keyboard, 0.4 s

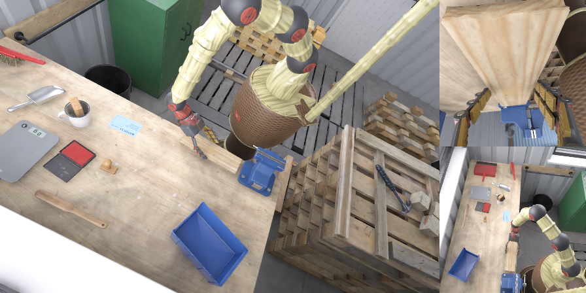R 211 895 521, 67 68 -28, 43 -5 90, 90. Camera 927, 24 83 50, 96 -28 0

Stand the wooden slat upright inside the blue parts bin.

> a1 r79 s24 k10 q8 j11 x12
